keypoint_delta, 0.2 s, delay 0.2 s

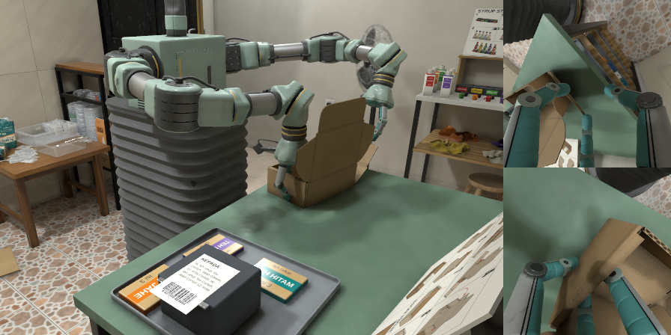R 107 433 896, 3 100 2, 70 -3 71, 6, tips 0 -22 144, 5 -2 148, -5 -3 148. L 355 351 1132, -26 92 -28, 70 38 60, 60, tips 0 38 146, 33 -19 147, -33 -19 147. Base. Camera 454, 0 38 93, 100 -1 0

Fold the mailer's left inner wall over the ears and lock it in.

R500503500485501487513499515t500512495i473489479m528490480 L485525480504501503496497499i500500500m500500500
